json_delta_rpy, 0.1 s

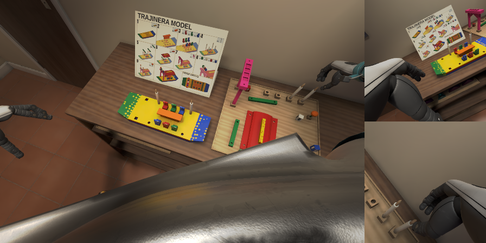R 341 -704 157, 4 -2 -100, 92 -40 4, 28, tips 15 25 125, 21 68 125, 4 68 125. L 375 326 263, -16 -25 -96, -84 54 0, 96, tips 15 12 123, 21 -106 124, 4 -106 125. Base. Head -17 63. Camera 87 -19 680, 43 -13 -89, -30 -96 0

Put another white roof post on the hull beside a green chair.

{"right": {"position": {"x": 0.0, "y": -0.1, "z": -5.1}, "grip": 0.28}}
